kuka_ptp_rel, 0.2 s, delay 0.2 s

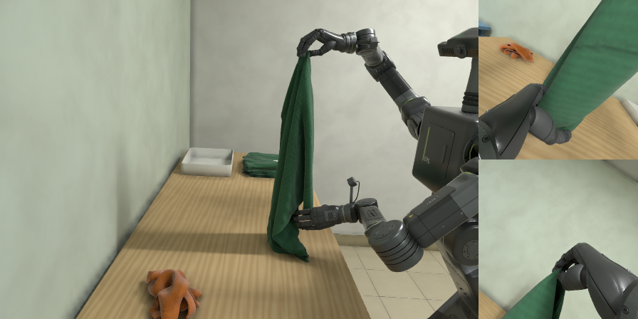R joints 151 52 -108 117 63 -51 69, 466 -146 672, 72 20 -67, 64 18 74, 0, tips 9 53 119, 20 54 125, 2 60 127, -12 51 122, -28 52 109. L joints 50 11 -100 103 156 77 -14, 412 -137 130, 46 -78 -43, -86 -51 0, 64, tips 15 -8 125, 21 -87 125, 4 -87 125, -13 -86 122, -28 -88 109. Torso joints 379. Base. Camera 610 1054 678, 4 -96 -29, -100 -6 5

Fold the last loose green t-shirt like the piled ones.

L: GRIP(51.5)
L: SET_thumb({thumb_x 0.1, thumb_y -0.5, thumb_z 0.9})
L: SET_index({index_x 0.0, index_y 2.3, index_z 0.0})
L: SET_middle({middle_x 0.0, middle_y 2.2, middle_z 0.0})
L: SET_ring({ring_x 0.1, ring_y 2.8, ring_z 0.0})
L: SET_little({little_x 0.0, little_y 3.3, little_z 0.1})
